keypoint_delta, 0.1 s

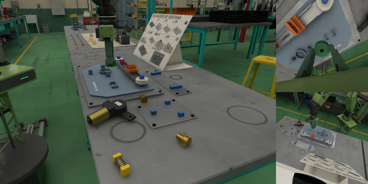R -111 194 708, 0 100 -1, 2 -1 -100, 44. Base. Camera 301, 0 42 91, 100 1 0

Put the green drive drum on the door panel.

R480500553500500492500500511 B500500500
